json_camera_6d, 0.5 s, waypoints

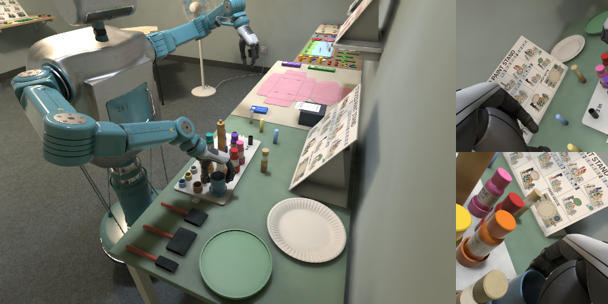R -32 89 856, 3 84 54, 99 -9 8, 45, tips 15 14 124, 21 74 125, 4 74 125. L 84 -367 1049, 1 80 61, -65 -45 61, 12, tips 15 -28 124, 15 -66 125, 6 -43 74. Base. Camera 1419, -1 -79 -61
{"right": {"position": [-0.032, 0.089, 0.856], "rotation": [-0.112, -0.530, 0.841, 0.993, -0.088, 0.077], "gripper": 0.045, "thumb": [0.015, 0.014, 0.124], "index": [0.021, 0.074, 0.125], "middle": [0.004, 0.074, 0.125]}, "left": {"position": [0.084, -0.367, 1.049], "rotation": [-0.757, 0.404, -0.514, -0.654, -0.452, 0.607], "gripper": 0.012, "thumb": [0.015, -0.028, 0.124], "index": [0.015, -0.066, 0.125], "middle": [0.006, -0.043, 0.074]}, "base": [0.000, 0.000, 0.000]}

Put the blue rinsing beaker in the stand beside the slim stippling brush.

{"right": {"position": [-0.032, 0.070, 0.842], "rotation": [-0.111, -0.530, 0.841, 0.993, -0.086, 0.077], "gripper": 0.052, "thumb": [0.015, 0.010, 0.124], "index": [0.021, 0.078, 0.125], "middle": [0.004, 0.078, 0.125]}, "left": {"position": [0.084, -0.367, 1.049], "rotation": [-0.757, 0.404, -0.514, -0.654, -0.452, 0.607], "gripper": 0.012, "thumb": [0.016, -0.028, 0.124], "index": [0.015, -0.066, 0.125], "middle": [0.006, -0.043, 0.074]}, "base": [0.000, 0.000, 0.000]}
